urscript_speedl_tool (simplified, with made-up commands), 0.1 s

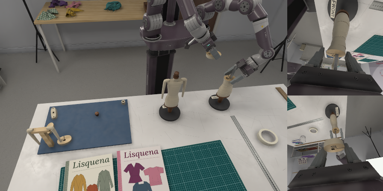R 375 551 817, 67 74 6, -10 1 99, 56. L 527 743 841, -67 74 -8, 13 1 -99, 67. Base. Camera 975, 1 73 68, 100 -1 0

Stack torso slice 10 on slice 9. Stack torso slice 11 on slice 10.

right: speedl(in_tool([0.000, 0.000, 0.000, 0.00, 0.00, 0.00]), a=5)
right: rq_move(128)
left: speedl(in_tool([0.008, -0.003, -0.053, 0.00, 0.00, 0.00]), a=5)
left: rq_move(72)
set_base([0.000, 0.000, 0.00])
